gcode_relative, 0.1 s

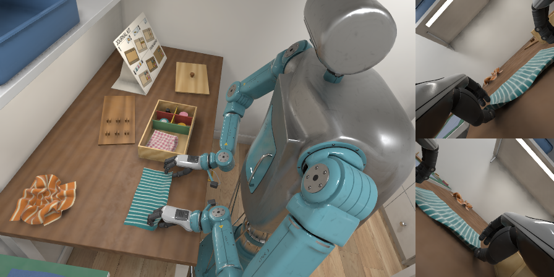R 395 -81 28, 54 1 -84, 84 3 54, 19, tips 15 30 124, 21 64 126, 4 63 125. L 391 131 27, 54 2 -84, -84 -3 -54, 18, tips 15 -30 124, 21 -63 125, 4 -64 125. Base. Camera 286 539 853, -1 -72 -70, -98 -13 14

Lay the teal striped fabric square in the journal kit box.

T1 G91 G1 X-1.5 Y0.0 Z2.1 A0.3 B0.4 C0.0 S25.2
T1 M100 (thumb) 0.1 -4.4 -0.3
T1 M100 (index) -0.4 4.8 0.2
T1 M100 (middle) 0.1 4.4 0.0
T2 G91 G1 X-1.5 Y0.0 Z2.0 A0.0 B0.0 C0.0 S25.6
T2 M100 (thumb) 0.0 6.3 0.0
T2 M100 (index) 0.2 -5.8 0.3
T2 M100 (middle) -0.1 -5.6 -0.1
